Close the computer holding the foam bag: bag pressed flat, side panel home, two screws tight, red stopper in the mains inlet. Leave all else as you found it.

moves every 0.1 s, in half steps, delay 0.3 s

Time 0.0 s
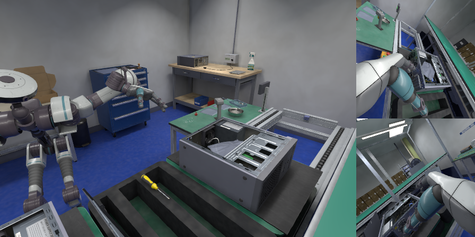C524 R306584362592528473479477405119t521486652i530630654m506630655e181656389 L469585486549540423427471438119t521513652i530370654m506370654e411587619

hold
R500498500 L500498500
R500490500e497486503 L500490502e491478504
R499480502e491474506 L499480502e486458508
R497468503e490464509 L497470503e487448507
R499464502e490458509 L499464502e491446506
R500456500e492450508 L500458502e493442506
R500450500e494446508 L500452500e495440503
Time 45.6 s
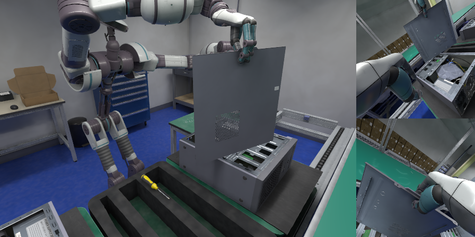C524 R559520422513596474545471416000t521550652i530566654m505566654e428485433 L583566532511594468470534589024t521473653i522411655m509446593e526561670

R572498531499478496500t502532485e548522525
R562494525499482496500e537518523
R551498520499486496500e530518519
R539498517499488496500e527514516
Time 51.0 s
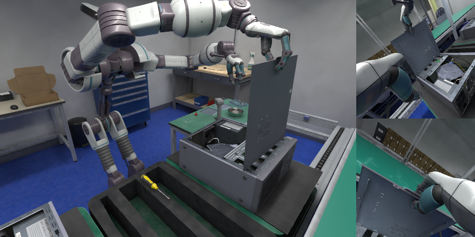C524 R589528434520595476563469429000t522550652i531565654m506566654e448498442 L583566532511594468470534589024t521473653i522411655m509446593e526561670

Re520560489
Re522570490
Re523574494
Re523564500
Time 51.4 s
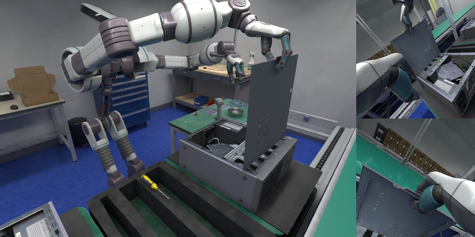C524 R589528434520595476563469429000t522550652i531565654m506566654e451509438 L583566531511594468470534589024t521473653i522411655m509446593e527562670

R499500502e524562504
Re520558507
R499496502e521556511
Re525556516
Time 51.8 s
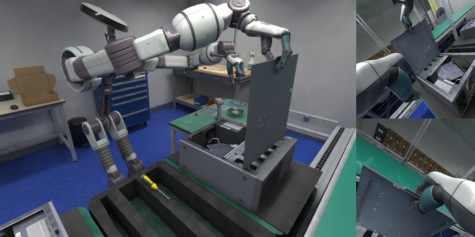C524 R589528434520595477563469429000t522550652i531565654m506566654e456524438 L583566532511594468470534589024t521473653i522411655m509446593e526561670

Re526554520
Re524552523
R497498503e522552523
R480500520497502495500e505550505
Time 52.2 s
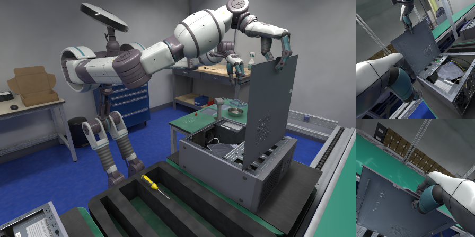C524 R589528434520595477563469429000t522550652i531565654m506566654e461536441 L583566532511594468470534589024t521473653i522411655m509446593e526561670

R462500537491502490500
R438506557485500483500
R422512574482498480500
R416520584482498480500e458562457
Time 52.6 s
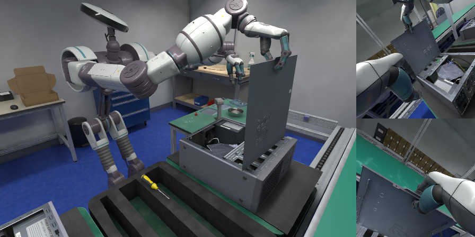C524 R586529438523594474561465429000t522550652i531565654m506566654e462546442 L584566532511594468470534589024t521473653i522411655m509446593e526561670

R416528584482498480500e462554464
R420538583480498480500e464552472
R422546582481498482500e471564485
R425552579481498482500
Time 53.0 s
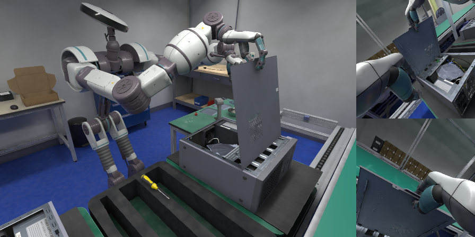C524 R572532450536586464557449435000t521550652i531565654m506567654e453560433 L583566531511594468470534589024t521473653i522411655m509446593e526561670

R427562577481498482500
R430568572481498482500
R433576569481498482500e473548492
R438582565481498482500e474544494
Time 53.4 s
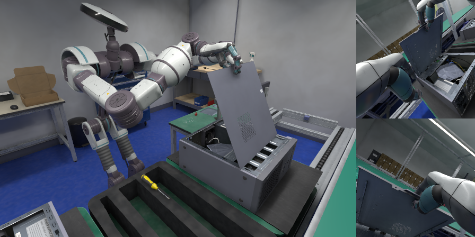C524 R556541466548573452549432445000t521550652i531565654m506567654e447573430 L583566532511594468470534589024t521473653i522411655m509446593e526561670

R442588563479498483500
R447594557479498483500e471588516
R449600552479498483500e461628533
R455606549479498483500e444650546
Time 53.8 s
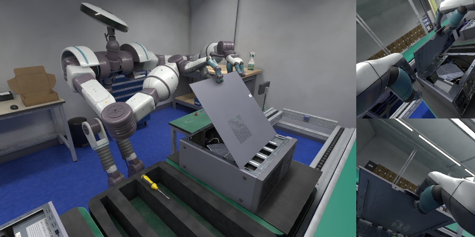C524 R543556479558558443539419457000t521549652i531565654m506566654e442584429 L583566532511594468470534589024t521473653i522411655m509446593e526561670

R460608543479498483500t506532485i498477488e429650551
R464610538479498483500e416638553
R468616535479498483500e421604537
R475618529479498481500e439562520
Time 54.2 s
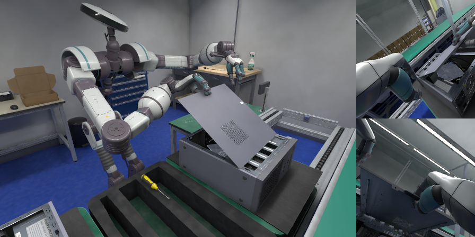C524 R533575489565540436527409470000t522549652i531565654m506566654e431612438 L583566532511594468470534589024t521473653i522411655m509446593e526561670

R481618523480498480500e457538511
R488604516486498485500e470528512
R492584510489498488500e470534520
R498562507492500494500e466540527
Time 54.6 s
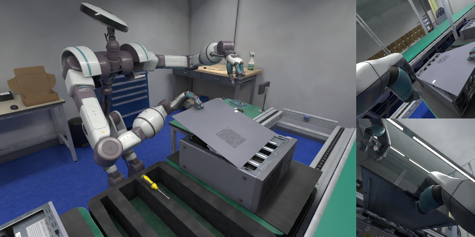C524 R527598495570520431514402486000t522549652i530565654m506566654e417628443 L583566532511594468470534589024t521473653i522411655m509446593e526561670

R497548505495500497500e473534523
R499522502
R500508500505498505500
hold
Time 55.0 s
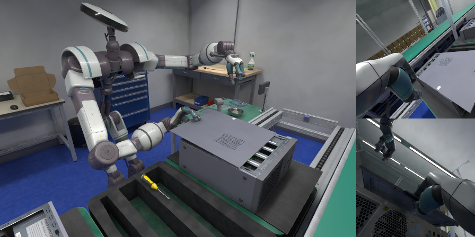C524 R526614497571506430504400496000t522549652i530565654m506566653e412635448 L583566532511594468470534589024t521473653i522411655m509446593e526561670

hold
hold
R500500500505500505500
hold
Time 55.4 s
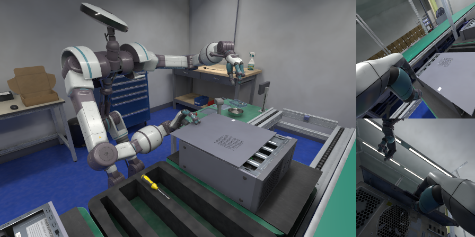C524 R525615497571505430503400496000t522549652i530565654m506566653e411635448 L583566532511594468470534589024t521473653i522411655m509446593e526561670

R502500500 L500500500
R505500495
R512500489
R516500481
R517500479
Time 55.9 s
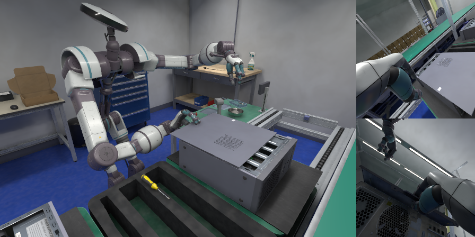C524 R526615497571506430504400496000t522549652i530565654m506566653e411635448 L583566532511594468470534589024t521473653i522411655m509446593e526561670

R514500484
R510500489
R505500495506500507500
hold
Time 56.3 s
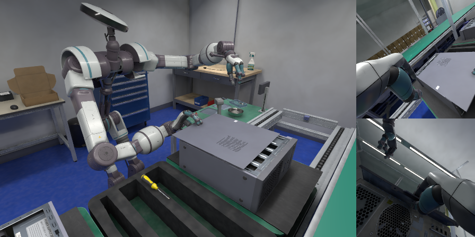C524 R529615493571506430503400496000t522549652i530565654m506566653e411634447 L583566532511594468470534589024t521473653i522411655m509446593e526561670

hold
hold
hold
R501502498502500500500t502519493i499487494m500493497
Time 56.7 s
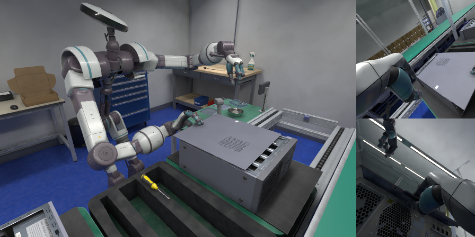C524 R529615493571506430504400495000t522549652i530565654m506566653e411634447 L583566532511594468470534589024t521473653i522411655m509446593e526561670

Rt500502500i500499500m500499500
Rt500499500i500501500m500501500
hold
Rt500500499i500500499m500500499
Rt500500499i500501500m500501500
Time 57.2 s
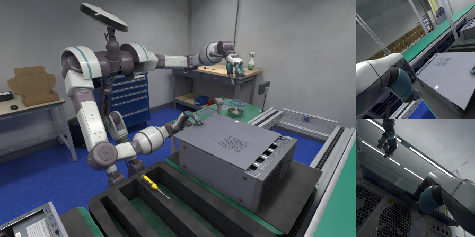C524 R529615493571505430503400496000t522547653i530567654m506567654e411634447 L583566532511594468470534589024t521473653i522411655m509446593e526561670

Rt500496500i500504500m500504500
Rt500490500i500511500m500511500
Rt500489501i499513500m500513500
Rt500493501i500509501m500508501
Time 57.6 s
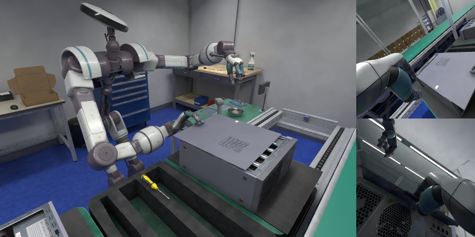C524 R529616493571507430504400495003t522546652i530569654m506569654e411634447 L583566532511594468470534589024t521473653i522411655m509446593e526561670

Ri500503501
hold
hold
hold
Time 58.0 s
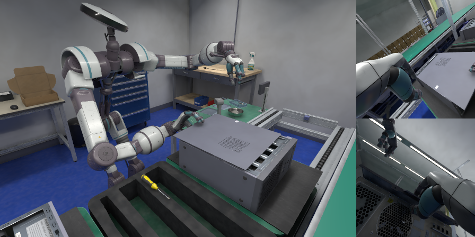C524 R529616493571507430504400494024t522536653i530580655m506580655e411634447 L583566532511594468470534589024t521473653i522411655m509446593e526561670

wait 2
R499500502
R496500507498500500500e504496499
R493502514498500499500e504498501
R490502519
R490504523498498499500
R488502526
R487502522498500499500
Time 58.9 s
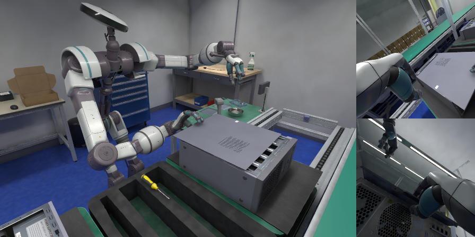C524 R528616494571506430504400496024t522536653i530580655m506580655e412635448 L583566532511594468470534589024t521473653i522411655m509446593e526561670

R488500518
R490500511
hold
hold
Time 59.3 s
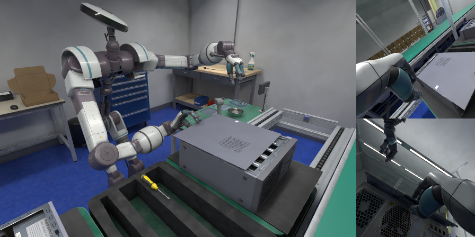C524 R526616499572504430503400497024t522536653i530580655m506580655e412636450 L583566532511594468470534589024t521473653i522411655m509446593e526561670

hold
hold
hold
R502500500
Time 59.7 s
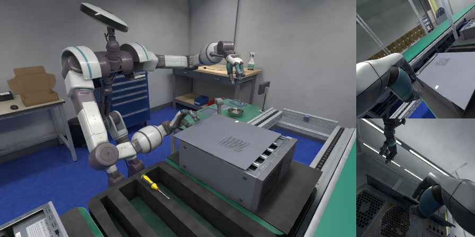C524 R525616500572504430503400497024t522536653i530580655m506580655e411637450 L583566532511594468470534589024t521473653i522411655m509446593e526561670

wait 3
Rt499504500i500496500m500496500
Rt499506500i500494500m500495500
Ri500494500m500495500
Rt500505500i500493500m500494500
Rt500505500i500493500m500495500
Rt500505500i500493500m500494500
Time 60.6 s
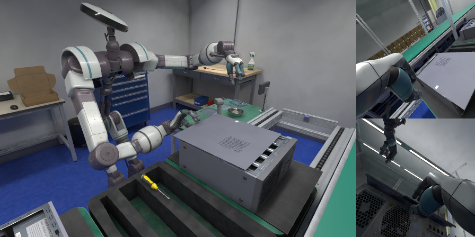C524 R525616500572504430503400497016t521540653i530576655m506576655e411637450 L583566532511594468470534589024t521473653i522411655m509446593e526561670

Rt500499500i500497500m500494500
Ri500499499m500497500
Rt501510497i499492497m500498498
Rt502519494i499488495m500496497
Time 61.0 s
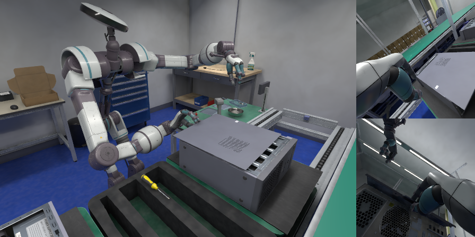C524 R525616500572504430503400497007t521543654i530570656m506571655e411637450 L583566532511594468470534589024t521473653i522411655m509446593e526561670

Rt502524492i499484494m500494496
Ri499484494
Rt502515495i499486495
Rt502516494i499485494
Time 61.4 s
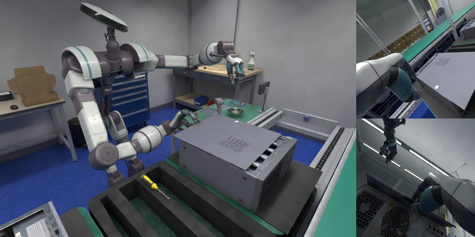C524 R525616500572504430503400497003t521546653i530569655m506569654e411637450 L583566532511594468470534589024t521473653i522411655m509446593e526561670

Rt502517494
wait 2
R508502492500502500500
R513502488500504500500e511496501
R510500491500504500500e511496501
hold
